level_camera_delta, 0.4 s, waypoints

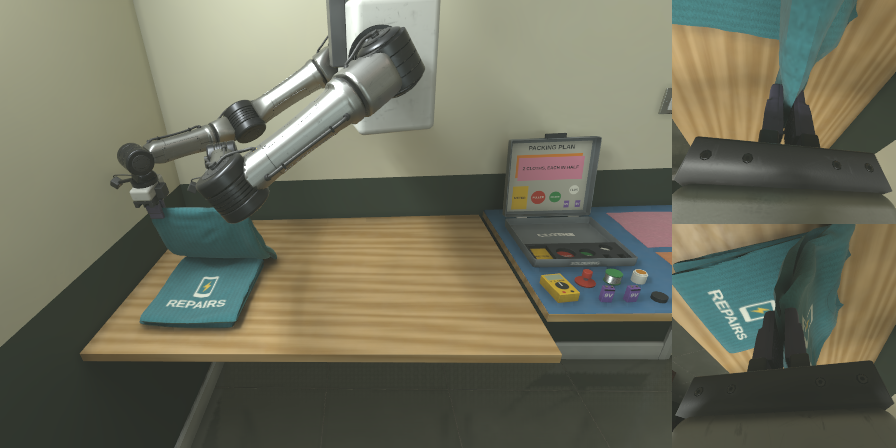R -542 461 1020, 1 99 17, 7 -17 98, 7. L -306 462 1003, 1 99 16, 7 -16 98, 6. Base. Camera 1497, -3 46 89, 100 6 0

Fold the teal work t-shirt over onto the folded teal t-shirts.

R523501500500500500497 L524499499500500500498 B523496499
